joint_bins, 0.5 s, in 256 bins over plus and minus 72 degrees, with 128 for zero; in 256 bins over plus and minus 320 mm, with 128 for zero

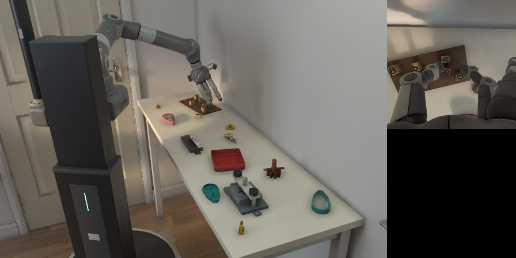R joints -15 77 -68 91 59 60 66, 614 -354 70, 8 -28 -96, -89 -45 6, 34, tips 0 -30 176, 30 125 157, 0 28 178, -30 125 157. Torso joints 862. Base. Camera -1171 -641 749, 88 19 -43, 18 -98 -5

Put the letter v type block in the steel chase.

131 129 130 123 130 125 124 58 128 128 128 128 128 128 128 128 128 128 128 128 128 128 128 128
